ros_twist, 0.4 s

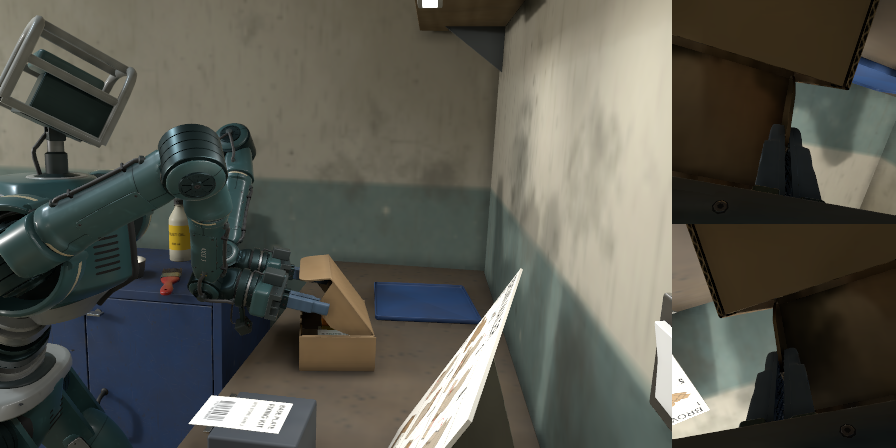R 510 -90 1017, 97 -9 -21, 11 99 6, 3. L 518 96 1017, 98 3 -20, -4 100 -6, 2. Base. Camera 461 -1090 1352, 7 98 -18, 100 -7 3

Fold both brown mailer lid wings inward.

right_twist: {linear: {x: 0.000, y: 0.000, z: 0.000}, angular: {x: 0.00, y: 0.00, z: 0.00}}
right_gripper: {position: 0.016}
left_twist: {linear: {x: 0.000, y: 0.000, z: 0.000}, angular: {x: 0.00, y: 0.00, z: 0.00}}
left_gripper: {position: 0.000}
cmd_vel: {linear: {x: 0.000, y: 0.000}, angular: {z: 0.000}}
